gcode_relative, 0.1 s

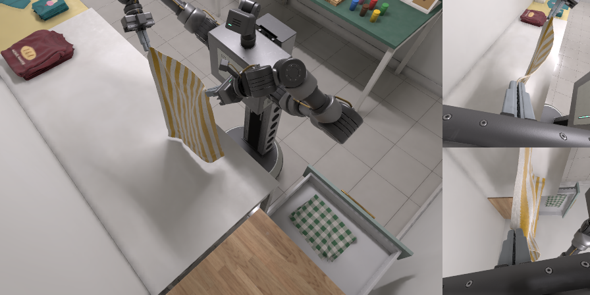R 424 -173 1395, 22 71 -66, -96 3 -29, 2. L 406 199 1449, 33 -72 -61, -94 -30 -15, 2. Base. Camera 757 710 2197, -29 -39 -88, -77 64 -3

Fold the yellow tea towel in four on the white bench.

T1 G91 G1 X-4.6 Y-1.2 Z4.7 A-1.1 B0.1 C0.4 S0.7
T2 G91 G1 X-3.1 Y0.7 Z-3.1 A1.2 B-1.1 C-2.3 S0.0
